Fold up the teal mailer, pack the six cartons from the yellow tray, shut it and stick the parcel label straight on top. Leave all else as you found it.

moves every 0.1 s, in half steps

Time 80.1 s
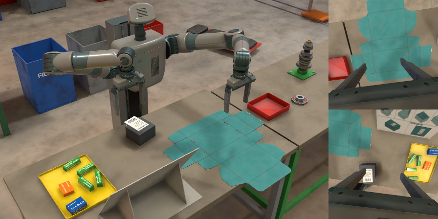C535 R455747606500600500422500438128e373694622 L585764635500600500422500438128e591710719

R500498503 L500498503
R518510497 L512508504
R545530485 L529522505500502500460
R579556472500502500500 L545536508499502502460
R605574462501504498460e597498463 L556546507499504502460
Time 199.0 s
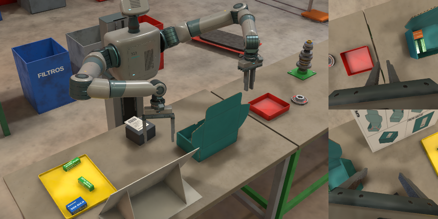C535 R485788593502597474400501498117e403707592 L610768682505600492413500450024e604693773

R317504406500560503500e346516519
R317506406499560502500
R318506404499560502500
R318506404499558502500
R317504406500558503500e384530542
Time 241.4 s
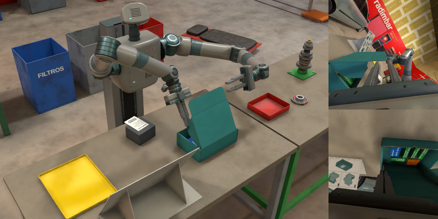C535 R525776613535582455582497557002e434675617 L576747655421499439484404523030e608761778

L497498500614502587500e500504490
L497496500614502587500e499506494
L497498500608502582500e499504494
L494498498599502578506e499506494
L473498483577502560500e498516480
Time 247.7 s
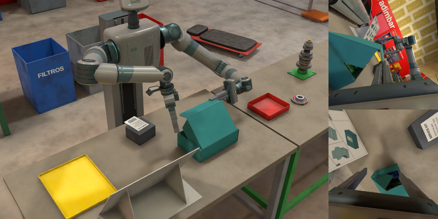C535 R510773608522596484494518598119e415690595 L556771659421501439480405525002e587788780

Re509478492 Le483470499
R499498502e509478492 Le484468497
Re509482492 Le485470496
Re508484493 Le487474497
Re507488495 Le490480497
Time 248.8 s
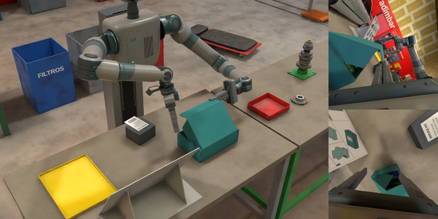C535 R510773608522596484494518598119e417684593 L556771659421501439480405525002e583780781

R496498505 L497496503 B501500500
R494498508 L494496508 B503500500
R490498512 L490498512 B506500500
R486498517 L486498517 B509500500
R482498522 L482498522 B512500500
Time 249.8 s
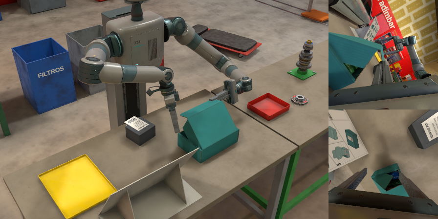C535 R510773608522596484494518598119e421683586 L556771658421501439479405525002e587780781

R479498526 L479500526 B513500500
R481498523 L481498523 B511500500
R485498519 L485498519 B508500500
R489498514e497494500 L489498514 B505500500
hold
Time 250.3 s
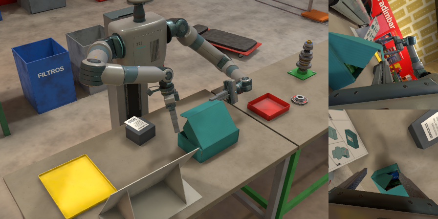C535 R510773608522596484494518598119e423683582 L556771658421501438479405525002e589780782

hold
R497498503
hold
hold
R504500501499478502500 L500516497484500487500
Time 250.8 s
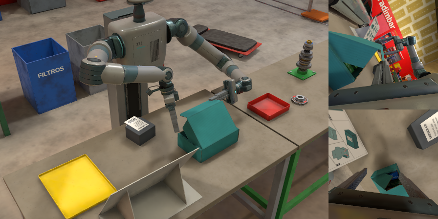C535 R510773608522596484494518598119e423682582 L556771659421501439479405525002e589780782

R510502500499456504500 L499532494466500475500
R514502501498438506500 L501544493449500461500
R516504500498432509500 L503546490440500454500
R516504500497430507500e510504500 L506544487438500450500
R521504506497434507500e520500501 L507538485442500453500
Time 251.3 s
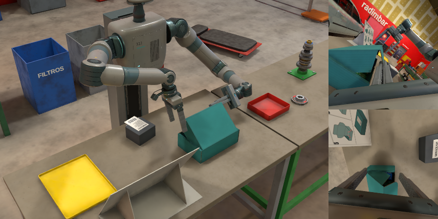C535 R513774608522597493451518585119e423684581 L557780657421501439455431556002e582787779

R554502536499454504500e568496509 L506524489460498467500
R593500573500476503495e620494517 L502512494478498482500
R626500602e663492531
R634502611
R614516595
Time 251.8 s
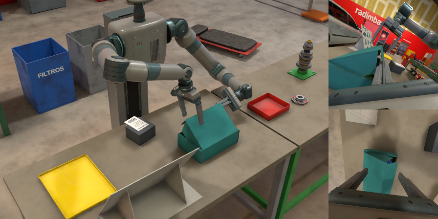C535 R534774624521598496438516577114e447682586 L558782656421502438448444564002e580791776

R583530569500500497472
R544530538500500497500
R517520517500500497488
hold
hold
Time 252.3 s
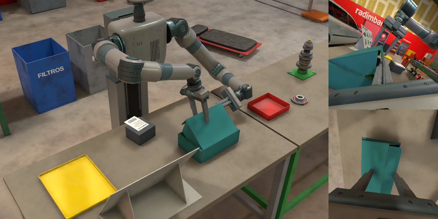C535 R542779631521598495438517577075e461685590 L558782656422502438448443564002e580791776

hold
L497498500498500499514
hold
hold
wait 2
L499496504
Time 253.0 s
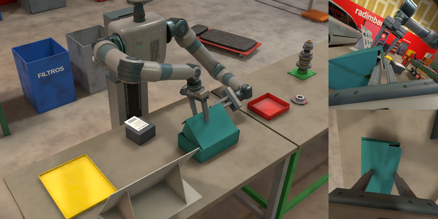C535 R542779631521598496438517577075e461686590 L558782656422502438448444565016e579791776

L504494511
L527494530
L556490545
L583464547498504493500e546456514
L599440531495508483500e564444485
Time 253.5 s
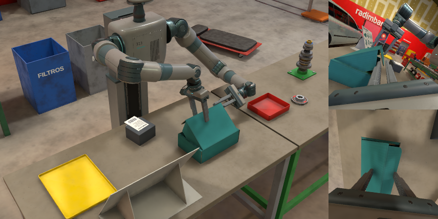C535 R542779631521598496438517577075e461686590 L565781662421502438448444565016e582787780

L613444488493514471500e573442423
L618472446492518462500
L623496414491520457500
L626506401491522454500
L618506405492520455500
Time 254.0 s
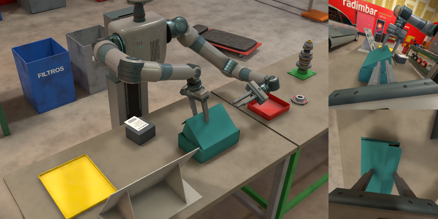C535 R542779631521598496438517577075e461686590 L591775653417519448445462574016e597774756

L607506412493518458500
L594506419493516461500
L569514414493514464500
L543524409493514464500
L513536405495514462500
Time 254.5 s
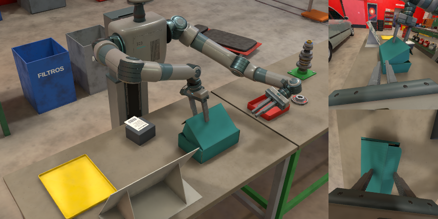C535 R542779631521598496438517577075e461685590 L610777635418537456447482583016e603753723

L469548408493516458500
L425558411492518455500
L388566412493514464500e463548473
L370568413495510475500
L363568412
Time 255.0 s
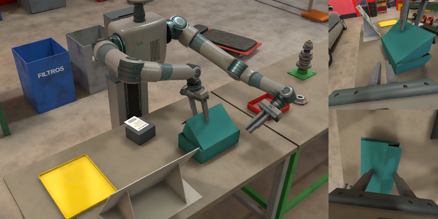C535 R542779631521598496438517577075e461685590 L597789616426556463454498589016e597753710

L360566412
L366562415
L377558423
L407538453
L440520488
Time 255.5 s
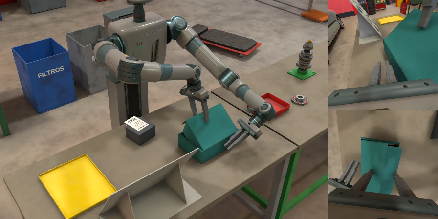C535 R542779631521598496438517577075e461685590 L570802598426557463455500589016e584764701

L467504515
L477500525
L484498520
L491498511500500500500
hold
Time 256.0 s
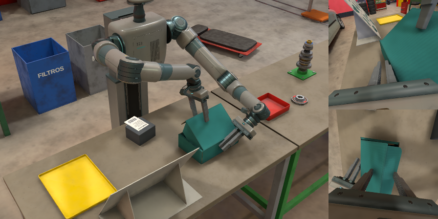C535 R542779631521598496438517577075e460685590 L566803601427557462454500589015e584769706

hold
R502506494494500495500
R504514488488500490496
R503520487481500485500
R502524491481500485494
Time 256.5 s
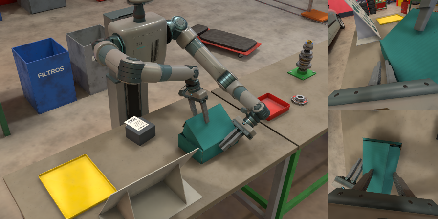C535 R543781630526596489440525576069e461686590 L566803601427557462454500589015e584769706

R501522496484500487500e510506503
R500522497489500491496e510508503
R498522499488500493500e512514502
R495526503489500494497e513524500
R491532508492500494500e513528500
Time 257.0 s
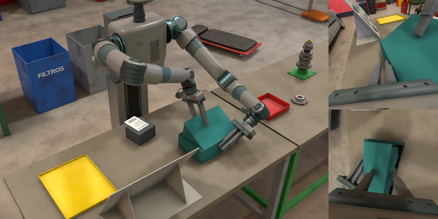C535 R543786630533593481442535573065e463688591 L566803601427557462454500589015e584769706

R487534513498500499496
R485538516519500515500
R483536517540500533500
R485536516554500544500
R487534516557500544500 L496498502
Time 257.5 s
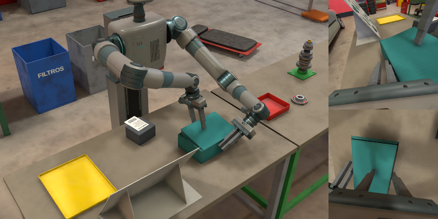C535 R540793632517599499438511577061e463692590 L566803601427557463454500589016e584769706

R489528517544500531500
R490518515526500516503
hold
hold
hold
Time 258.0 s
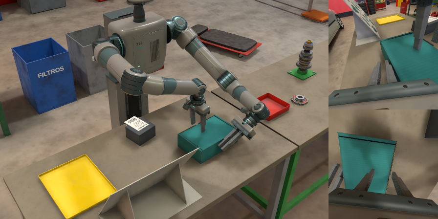C535 R539796634507599514438494578065e463698589 L565803601427557463455500589016e584769706

hold
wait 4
R496500505 L499494502
R496492505e504496501 L499486502e496488492
R496478505e504482501 L499474502e496476492
R497462503502500501500e504468501 L496460502e496460492
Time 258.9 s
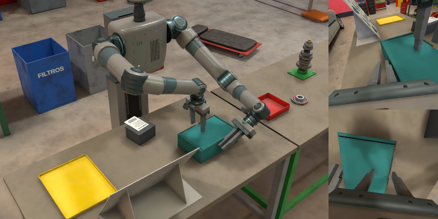C535 R539795634507599514438493578064e463697589 L566801601427557463455500589016e584767706

R499446502e502456501 L496446502e498448493
R497434500e500448500 L497434503e501442493
R497436500e500448500 L499436502e501442493
R497442500e500452500 L499444502e498444493
R499448502e503454500 L497448500e496444492
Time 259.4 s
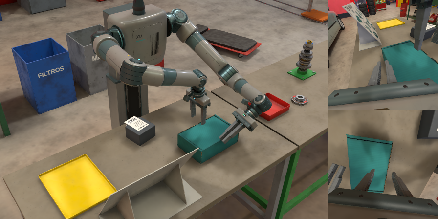C535 R539783634506599514438493578064e463686589 L566790601427557463455500589016e585757706

R499448502e503454500 L499448502e496444492
R499446502e503452500 L497444503e498444493
R499446502e503452500 L497446503e498444493
R499446502e503452500 L497446503e498444493
R499446502e503452500 L497446500e498442493
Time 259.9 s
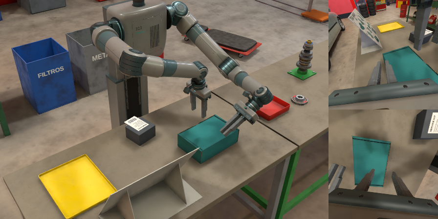C535 R539772634507599514438493578064e463675589 L566779601427557463455500589016e584746706

R497446500e502452501 L497446500e498442493
R497446500e502452501 L497446500e498442493
R497448500e503454500 L497448503e496444492
R497446503e503452500 L497444503e496442492
R497444503e503450500 L497442503e496440492
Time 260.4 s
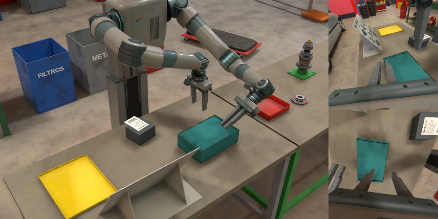C535 R539761634506599514438493578064e463664589 L566768601427557463455500589016e584735706

R497442503e503450500 L497442500e498438490
R499450502e503454500 L497450500e496442492
R497460500e504462501 L497460500e495448491
R497476500 L499474502e493466492
Le496480492
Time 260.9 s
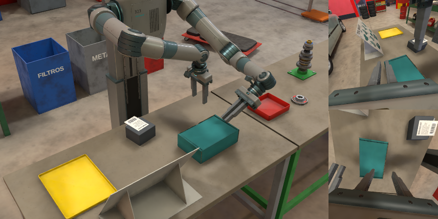C535 R539751634507599514438493578064e463654589 L566758601427557463455500589016e584724706

hold
hold
R494502501500500500470
R470528502
R442560505501504498500 L498500509498504496518
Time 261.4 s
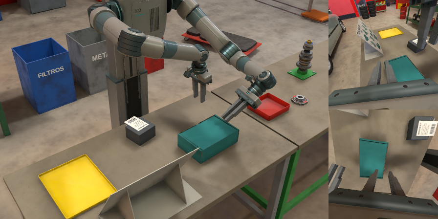C535 R538752634506599514438493578034e463654589 L566758601427557463455500589016e584724706

R414594510515520491500 L505516532495526478500
R399610513531542484500 L513534560491552457500
R388616517544560477500 L523546580487574440500
R381608522553572473500e283636466 L528552589486584432500
R371586532557578471500e251632489 L535554593484588428500
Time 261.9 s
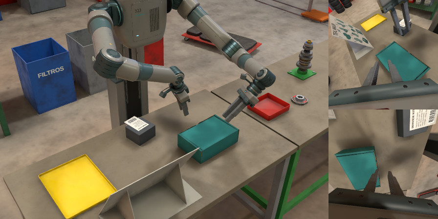C535 R518774637523592530461480590034e435675580 L569765612437576483491515598034e588720706

R363558539558580470500e233618518 L538552593484588428500
R362530543555576470500e236598546 L539548588484582433500
R370512544551570472500e257570565 L537542579488576439500
R385502541544560477500e295550576 L533536568489566447500
R407498533536548481500e338532572 L528530551493552458500
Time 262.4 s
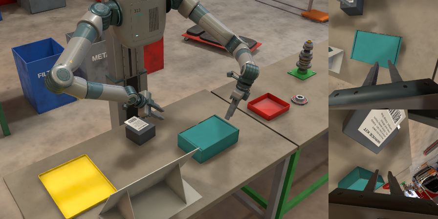C535 R491782644560570540503448586034e382695589 L576776630476597500554513583034e594718715

R426498525528540484500e372524569 L523524539494542467500
R437498521524534486500 L519520534494534472500
R440498521523532488500 L518516532493532474500
R440496521523532488500 L513512526495526481500
R442498520522530489500 L507506516497516487500
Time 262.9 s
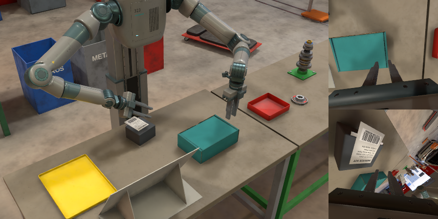C535 R476782648576556534518432571034e357699603 L581780637497600499576502565034e597717721

R446498518519528489500
R449498515519526489500
R450498514519526489500e448496548
R450498514519526489500
R438500517523532488500
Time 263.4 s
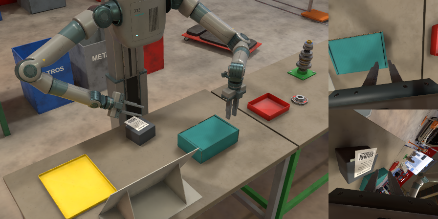C535 R465782651585545525525421556034e343699616 L581781637500600499578501563034e597717721

R410500522532546482500
R381504527543560478500
R360512530550570473500
R362530527551574472500
R403558522546568475500
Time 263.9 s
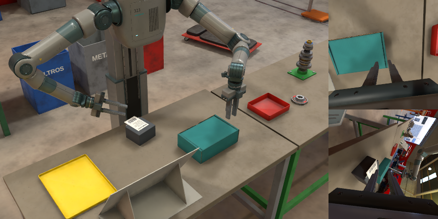C535 R441784655596528498528406518034e335699625 L581781637500600499578501563034e597717721

R450576514538554479500
R487562507524534486500
R500536503
L500498503
hold
